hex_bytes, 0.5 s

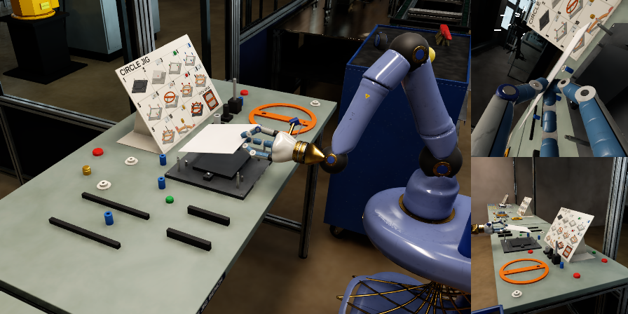R 32 611 1075, -90 0 43, 0 100 0, 0, tips 0 -10 147, 5 4 146, -6 4 146. Base. Camera 747, 0 53 85, 100 0 0

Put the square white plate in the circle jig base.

95F9BB830800800800FFF800800800800800800800800800800800800
